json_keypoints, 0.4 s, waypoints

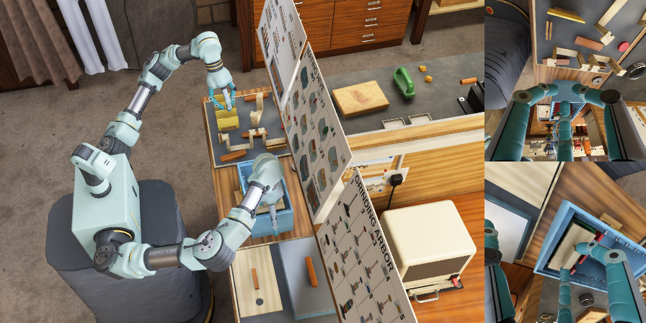R 553 -100 152, 2 10 -99, 0 99 10, 95, tips 0 -108 131, 26 13 146, -26 14 147. L 478 300 231, 14 -34 -93, 75 65 -12, 25, tips 0 21 147, 18 -11 146, -18 -11 146. Base. Camera 414 -936 1527, 5 60 -80, 98 -16 -7
{"right": {"points": [551.1, -112.6, 271.7, 553.3, -157.1, 146.4, 553.2, -43.1, 158.3], "thumb": [0.0, -108.1, 131.4], "index": [25.6, 13.1, 145.8], "middle": [-25.5, 13.9, 146.8]}, "left": {"points": [460.8, 340.3, 342.3, 494.9, 314.4, 227.9, 460.7, 285.1, 233.3], "thumb": [0.0, 21.1, 146.6], "index": [17.6, -10.7, 146.5], "middle": [-17.5, -10.6, 146.3]}, "base": [0.0, 0.0, 0.000]}

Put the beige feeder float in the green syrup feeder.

{"right": {"points": [551.5, -113.0, 232.7, 553.6, -149.9, 108.1, 553.7, -50.4, 118.8], "thumb": [0.0, -107.4, 131.2], "index": [14.3, 12.3, 142.3], "middle": [-14.4, 12.8, 143.5]}, "left": {"points": [460.9, 339.5, 342.4, 495.0, 313.8, 228.0, 460.9, 284.5, 233.4], "thumb": [0.0, 21.2, 146.6], "index": [17.9, -10.8, 146.6], "middle": [-17.8, -10.7, 146.4]}, "base": [-0.2, 0.4, 0.000]}
